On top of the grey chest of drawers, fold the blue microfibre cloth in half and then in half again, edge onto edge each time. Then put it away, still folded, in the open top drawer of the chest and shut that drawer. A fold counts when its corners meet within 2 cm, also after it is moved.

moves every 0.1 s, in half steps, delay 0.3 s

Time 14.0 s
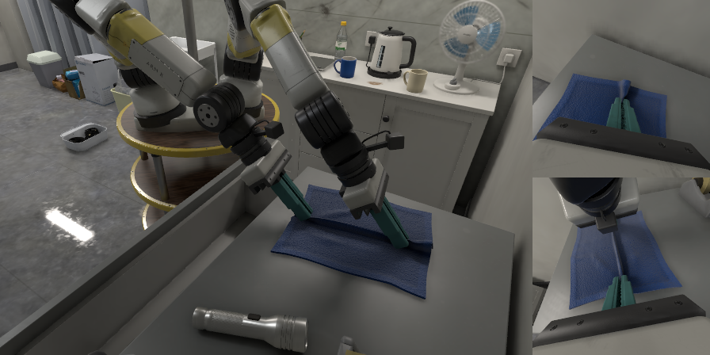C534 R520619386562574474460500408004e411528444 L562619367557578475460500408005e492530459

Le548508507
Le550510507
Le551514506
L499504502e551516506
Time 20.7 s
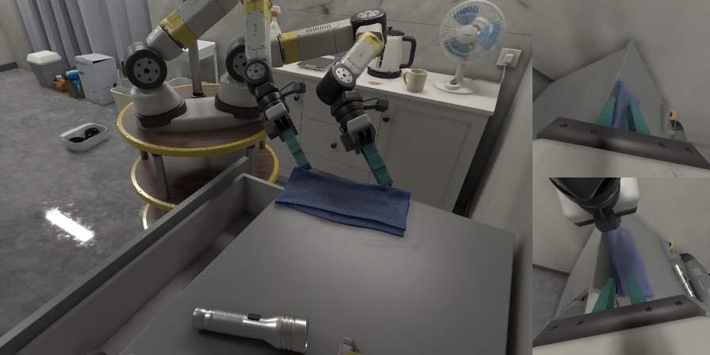C534 R523615424541552425474428435025e483527545 L566615407535555424474428436026e578562537

R502474510504512496500 L526474520501512494500
R501478494508520493505 L515482519501518489504
R498486481512526490500 L505490516501522485500
R497492474514528489507 L499494515500526482500
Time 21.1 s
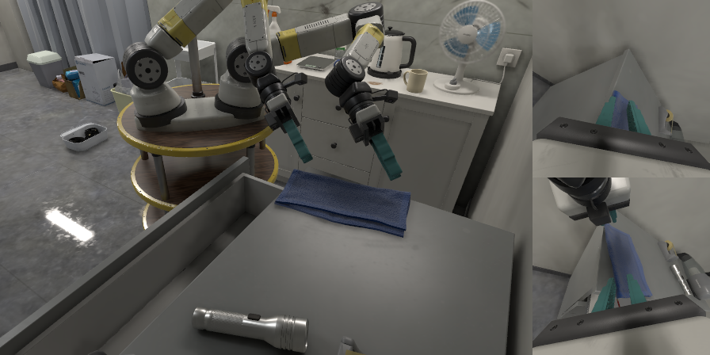C534 R524610428539553425471429435025e479524548 L572610410534554423471429437026e577558543

R498492472515530488500 L495494513501528480500
R498492472515530488500 L495494513503528481504
R498494472514530489500 L496496516502528483500
R499494470514530489504 L496496516502528483500
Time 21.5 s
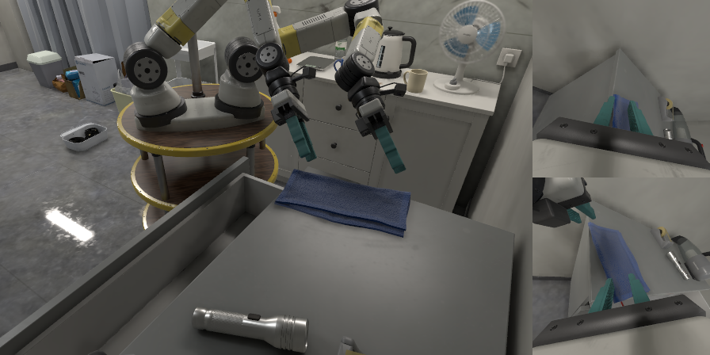C534 R524608424530557423456437436032e477520545 L573608413527552419454433442030e575554552

R499492470513530487500 L496496516502528483500
R497492471513530487500 L495494515500528482504
R497492471514530489500 L497496514501528480500
R498492472514530489503 L495496513503528481500
